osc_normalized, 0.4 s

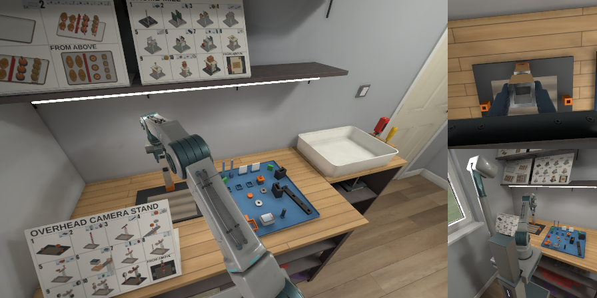R 733 215 224, 14 -1 -99, -2 -100 0, 36. Base. Camera 7 124 775, 77 -24 -59, -30 -96 0

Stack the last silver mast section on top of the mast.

[0.002, 0.000, -0.059, 0.000, 0.000, 0.000, 1.00, 0.000, 0.000, 0.000]
